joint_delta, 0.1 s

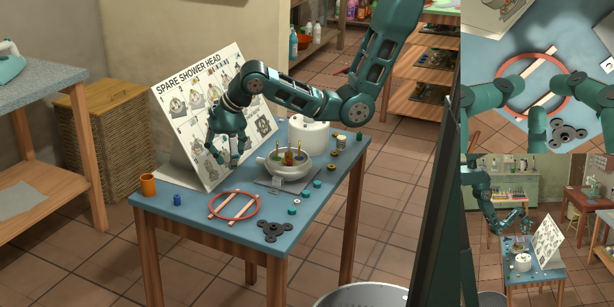R joints -18 12 106 -13 -81 -161, 483 106 113, -2 0 -100, -100 5 2, 28, tips 0 -22 152, 19 11 152, -19 11 152. Torso joints 766. Base. Camera 243 1232 766, 18 -86 -48, -98 -19 -2

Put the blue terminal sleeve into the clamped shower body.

R478560382526572471499t500499500i500500500m500500500 B500500500
